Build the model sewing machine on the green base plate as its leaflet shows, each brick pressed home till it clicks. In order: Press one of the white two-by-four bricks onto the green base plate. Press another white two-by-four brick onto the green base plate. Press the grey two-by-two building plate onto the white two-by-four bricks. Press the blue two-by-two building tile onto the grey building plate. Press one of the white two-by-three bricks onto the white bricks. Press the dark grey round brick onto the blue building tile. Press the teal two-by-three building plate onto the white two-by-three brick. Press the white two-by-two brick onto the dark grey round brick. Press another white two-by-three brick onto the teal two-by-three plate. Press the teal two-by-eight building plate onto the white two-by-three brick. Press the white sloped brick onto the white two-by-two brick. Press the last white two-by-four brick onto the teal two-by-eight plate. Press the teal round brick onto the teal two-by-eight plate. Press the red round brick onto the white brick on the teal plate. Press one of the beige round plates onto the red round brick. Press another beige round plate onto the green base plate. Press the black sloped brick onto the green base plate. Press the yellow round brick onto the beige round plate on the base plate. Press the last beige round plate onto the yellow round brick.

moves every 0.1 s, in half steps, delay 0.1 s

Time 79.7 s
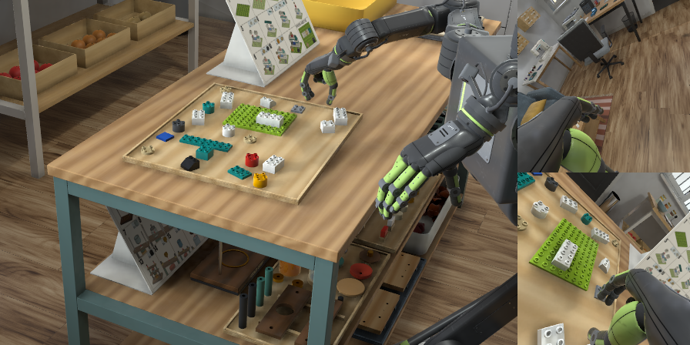C529 R546708735507599512415500553042t515518624i523575625m506575625r490540566l478539560e632655749 L565654516500600500598500520096t515512623i521394624m504394625r487393622l472396602e651636488

R530498510500464500500
R531498509500464500500e569494473
R534502510499464498500e560490472
R536506510499464498500e558486473
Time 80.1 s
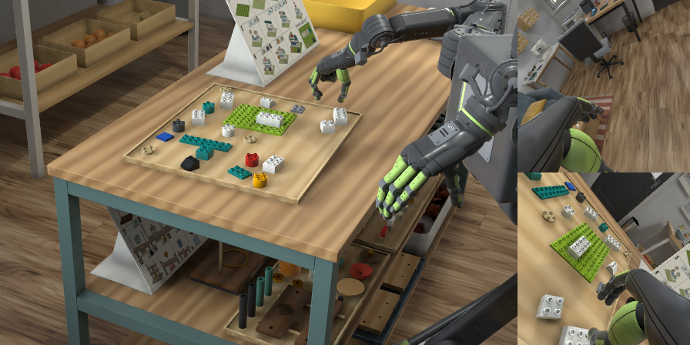C529 R554708737503599513403500524042t515518624i523575625m506575625r490540566l478539560e651653743 L565654516500600500598500520096t515512623i521394624m504394625r487393622l472396602e651636488

R534510510500466500500e545468472
R524520508500476500500e529458482
R513528506500486500500e506462493
R505520502
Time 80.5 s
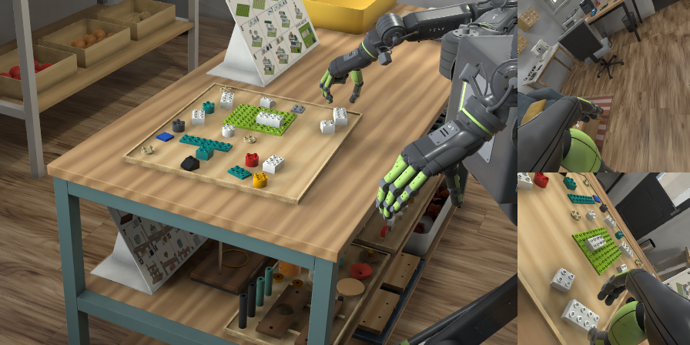C529 R560711739500599514400500503042t515518624i523575625m506575625r490540566l478539560e657646739 L565654515500600500598500520096t515512623i521394624m504394625r487393622l472396602e651636488

R500506500500498500500
hold
hold
hold
hold
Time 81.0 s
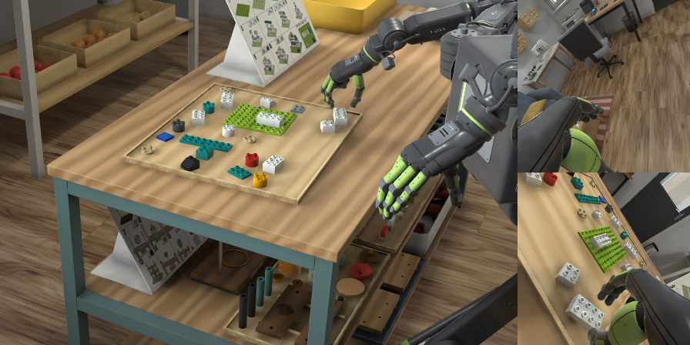C529 R561713739500599514400500501042t515518624i523575625m506575625r490540566l478539560e657645739 L565654516500600500598500520096t515512623i521394624m504394625r487393622l472396602e651636488

R497500499
hold
R497500499
R497500499
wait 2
R497506493e494496502
R495514487e491492506
R496520491e491492506
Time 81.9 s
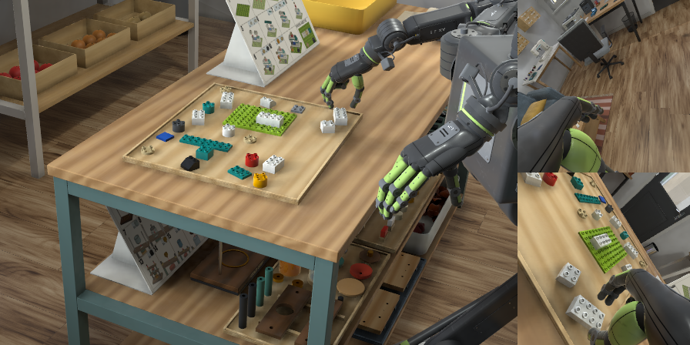C529 R560714738500599514400500501042t515518624i523575625m506575625r490540566l478539560e656645739 L565654516500600500598500520096t515512623i521394624m504394625r487393622l472396602e651636488

R499524496e487496505
R499522498e489496504
R498518501e489494504
hold
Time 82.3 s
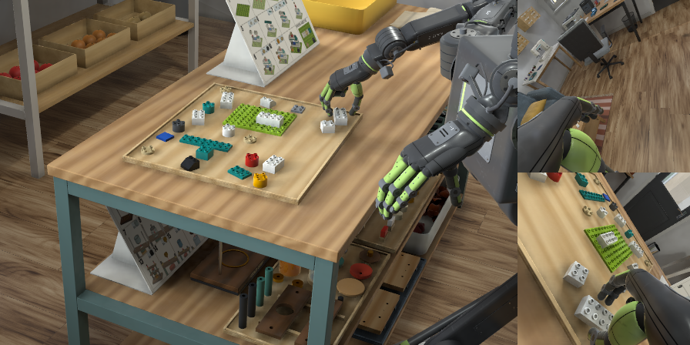C529 R560718737500599514400500501042t515518624i523575625m506575625r490540566l478539560e654644740 L565654516500600500598500520096t515512623i521394624m504394625r487393622l472396602e651636488

hold
R499500498
hold
hold
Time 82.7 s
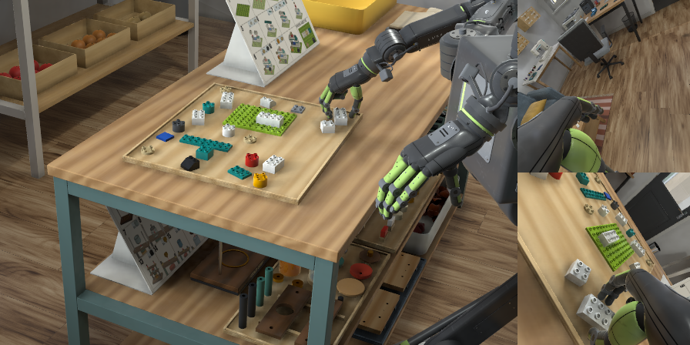C529 R560720737500599514400500501042t515518624i523575625m506575625r490540566l478539560e654644741 L565654516500600500598500520096t515512623i521394624m504394625r487393622l472396602e651636488

Rt500505500i500496500m500496500
hold
Rt500505500i500496500m500496500
Rt500504500i500496500m500496500
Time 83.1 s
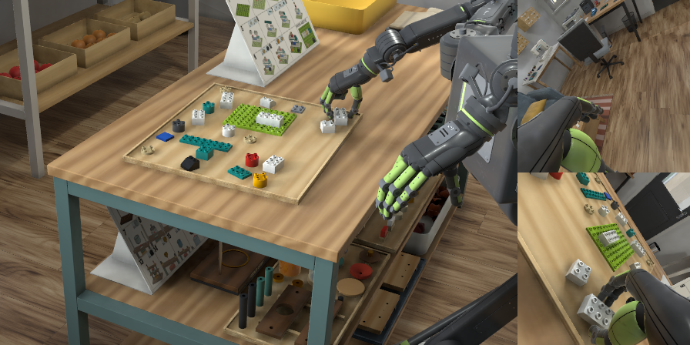C529 R560720737500599514400500501034t515522624i523571625m506571625r490540566l478539560e654644741 L565654516500600500598500520096t515512623i521394624m504394625r487393622l472396602e651636488

Rt500504500i500496500m500496500
Rt500504500i500496500m500496500
Rt500501500i500501500m501500500
Rt501512497i499495499m500495498r500500499l500501499
Rt502524493i499490497m500490496r500500497l501500497
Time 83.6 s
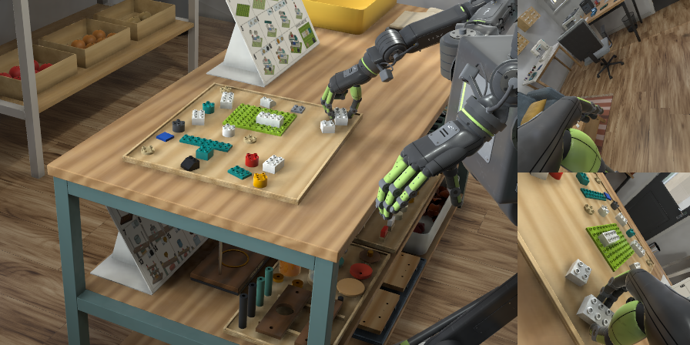C529 R560720737500599514400500501030t515524625i524569625m507569625r490540566l478539560e654644741 L565654516500600500598500520096t515512623i521394624m504394625r487393622l472396602e651636488

Rt503530489i498485496m499486494l501501497
Rr500500497
R498498501t503529489i498484495m499484494r500500497l501501497
R496494500500502500500e496484501
